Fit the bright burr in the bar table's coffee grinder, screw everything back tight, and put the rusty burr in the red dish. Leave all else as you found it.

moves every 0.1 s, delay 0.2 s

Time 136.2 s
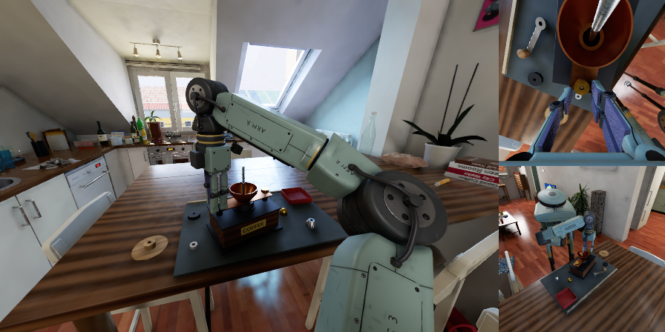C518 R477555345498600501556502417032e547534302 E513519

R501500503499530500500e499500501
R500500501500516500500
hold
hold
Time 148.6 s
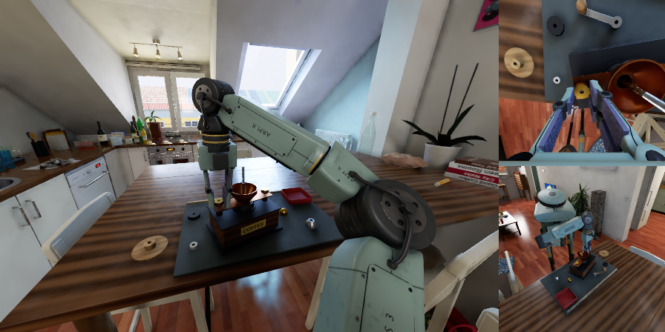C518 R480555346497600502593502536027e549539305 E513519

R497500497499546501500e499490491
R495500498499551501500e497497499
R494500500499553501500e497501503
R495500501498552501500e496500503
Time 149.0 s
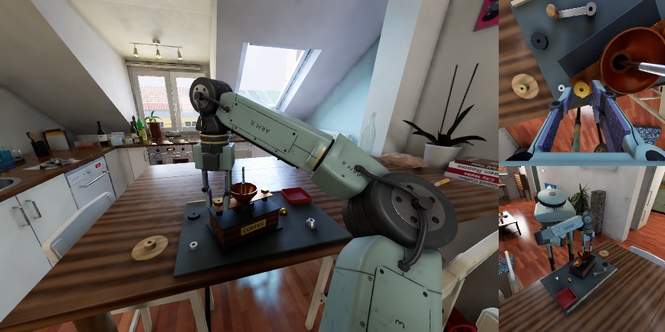C518 R479555345498600502599503484033e549534301 E513519

R496500502498552501500e496501503
R499500505499553501500e498501502
R502500506499550501500e499500501
R503500505499540501500e500500501
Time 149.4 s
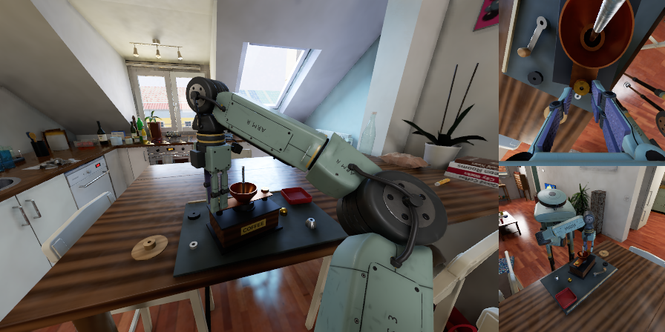C518 R477554345497600501559502419032e547534302 E513519

R502500503499526500481e500501501
R501500500500505500500
R500500499501485500500
R500500498501466499500
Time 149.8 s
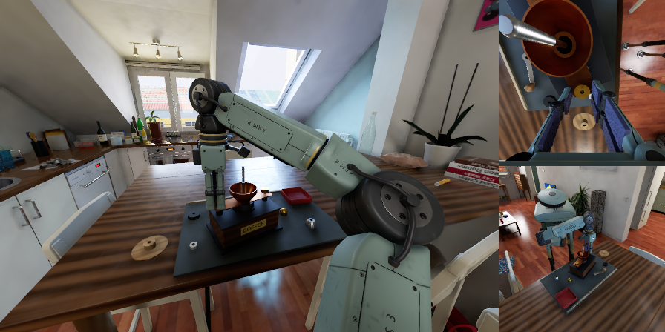C518 R478555347497600501513501401031e547534303 E513519

R501500498501454499500e500510509
R501500498501448499500e501505503
R502500498502448499500e502501499
R502500499502448500500e503500498
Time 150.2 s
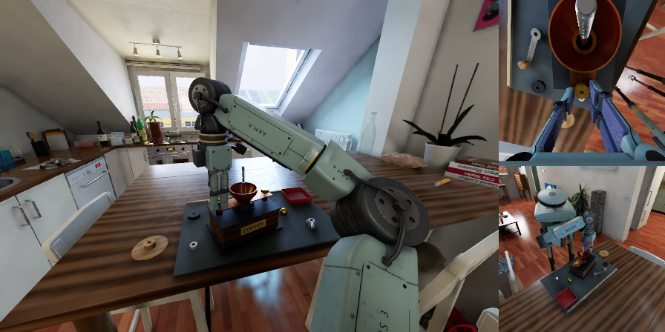C518 R478555346497600501562502421025e547538306 E513519

R503500499501447500500e503500498
R503499500502448500500e502499498
R502498500502449499500e502498497
R502496500502461500500e501496497
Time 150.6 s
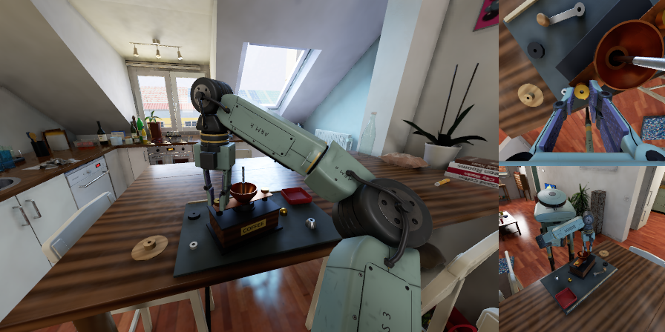C518 R479554346497600500599503488024e548538305 E513519

R501495500502473500500e500496496
R501495500502486500500e499496497
R500495500501495500500
hold
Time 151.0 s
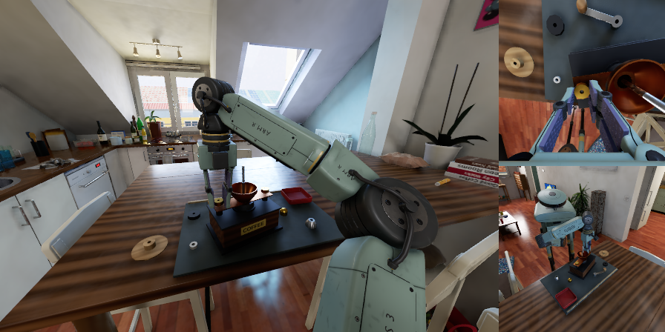C518 R480554346497600500593502538024e548537304 E513519

hold
R500495499501509500510
R499495498501520500508
R498496497500535500500e500489490
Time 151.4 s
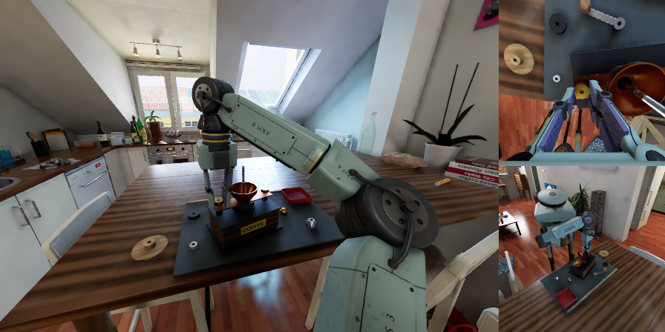C518 R480554346497600500592502538024e548537304 E513519

R497499496499547501500e499494495
R496502498499552501500e499499500
R495502500499553501500e498500502
R495501501499552501500e496500503
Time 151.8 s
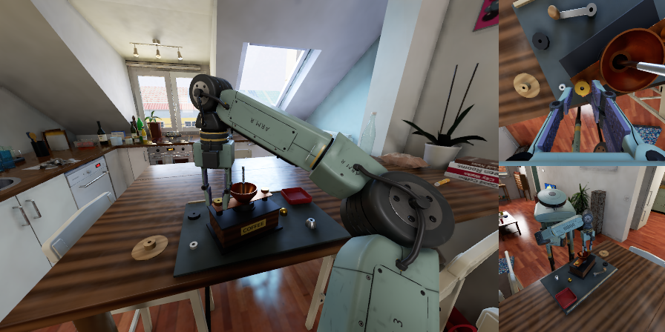C518 R479553345497600501599503483032e548534301 E513519

R496502503498553501500e496501504
R499502505498552501500e497501503
R502501506499551501500e499500501
R503501505499541500500e500500500
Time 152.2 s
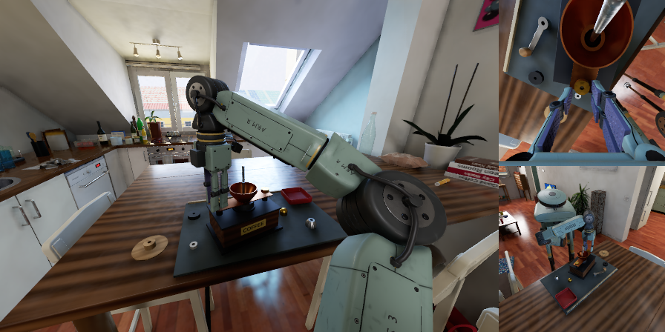C518 R477554345497600501559503420032e547534302 E513519

R502500502499526500487e500500501
R501500500500505500500
R500500499501485500500
R501501499501466500500
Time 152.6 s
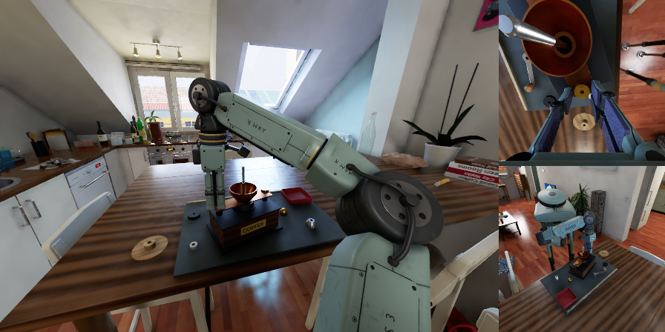C518 R478554347497600501513502401029e547534303 E513519

R501501498501454499500e500510508
R501501498501448499493e501504502
R502501498502447499500e502501499
R502501499502447500500e503501499
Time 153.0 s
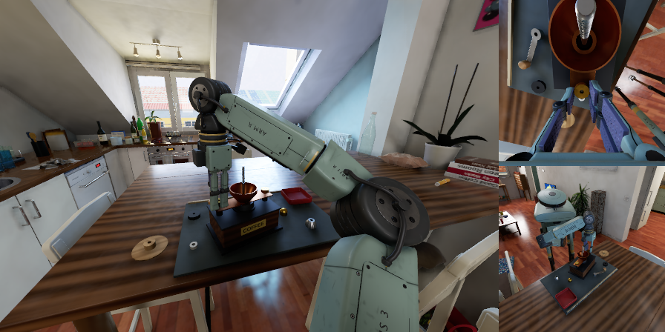C518 R478554346498600501561502421025e547538306 E513519

R503501499502448500500e504501498
R503501500501448500500e503500498
R502501500502449499500e502500498
R502501501501460499500e502500499
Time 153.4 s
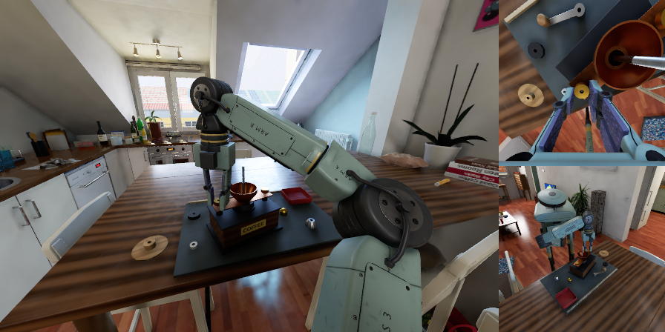C518 R479554346497600501599503487024e548538305 E513519

R502501500501474500510
R501501499500495500508e502497496
R500501498500514500500
R498499497499533500500
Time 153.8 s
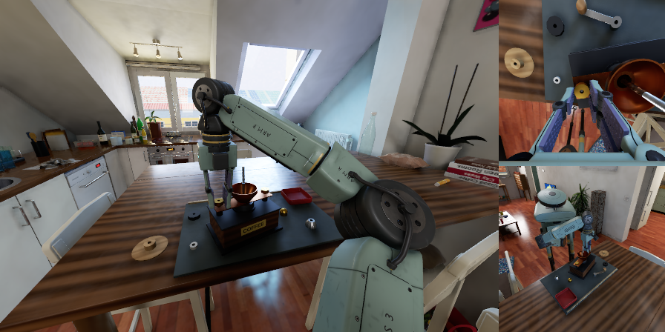C518 R480555346497600502593502536027e549539305 E513519

R496499497499547501500e499490492
R495500498499553501500e498497499
R495500500499552501500e497501503
R495499502498552501500e496500503
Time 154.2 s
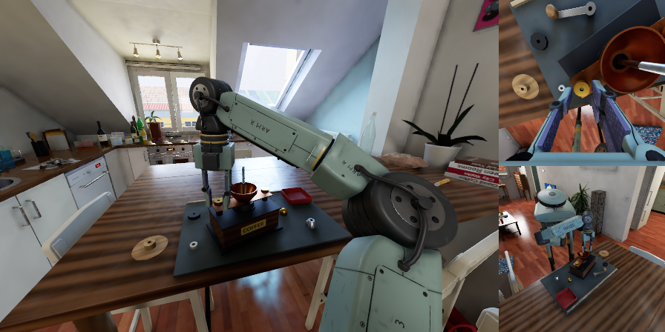C518 R479555345498600502599503483033e549534301 E513519

R496499503498552501500e495500504
R499500504499553501500e497501503
R502501506499552500500e499501501
R503500505499541500500e500500500
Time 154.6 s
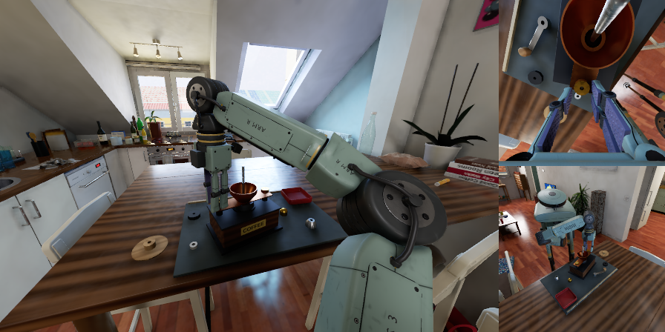C518 R477554345497600501560502420033e547534302 E513519

R501500502500525500481e500500501
R500500501500505500500
R500500500500486500500
R501500498501467500500
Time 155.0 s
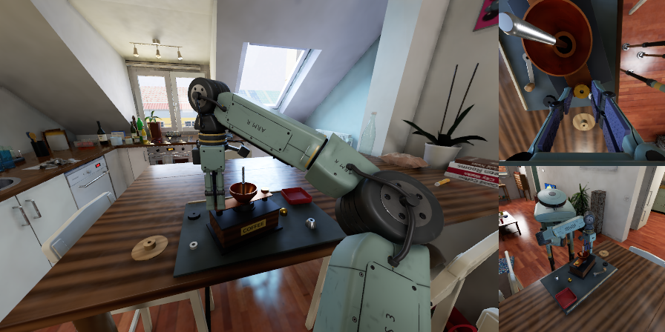C518 R478555347498600502513502401030e547534303 E513519

R501500498501453500500e501511508
R501500498501447499500e501505503
R502500498501447499500e502501499
R502500499502448499500e503500498
